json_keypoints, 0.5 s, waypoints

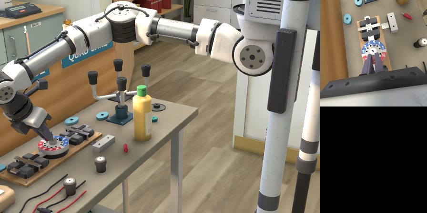R 709 302 79, 4 -56 -82, -100 -8 0, 8. Base. Camera -150 992 641, 52 -75 -41, -82 -57 -1
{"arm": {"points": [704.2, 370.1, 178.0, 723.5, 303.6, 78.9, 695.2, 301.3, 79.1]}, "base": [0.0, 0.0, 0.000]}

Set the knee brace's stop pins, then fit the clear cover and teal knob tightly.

{"arm": {"points": [704.6, 370.4, 172.5, 720.0, 303.7, 73.4, 700.0, 302.0, 73.5]}}
